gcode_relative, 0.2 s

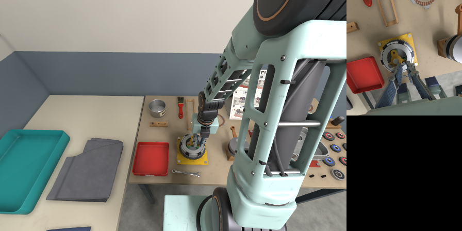R 349 23 124, 0 1 -100, 0 -100 -1, 16. Base. Camera -4 137 753, 63 1 -77, 2 -100 0

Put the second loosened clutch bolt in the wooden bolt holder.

G91 G1 X0.3 Y-0.6 Z-0.9 A0.0 B0.0 C2.7 S0.2
